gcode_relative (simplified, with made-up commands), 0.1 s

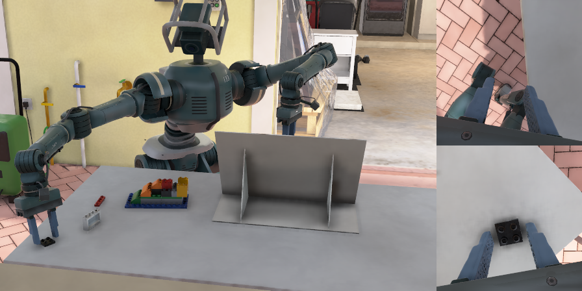R 389 -730 21, 19 4 -98, 20 -98 0, 44. L 388 139 129, -1 0 -100, 41 -91 0, 40. Base. Camera 1723 -1111 737, -77 55 -33, 58 82 1

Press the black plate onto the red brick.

T1 G91 G1 X0.2 Y-0.1 Z-1.9
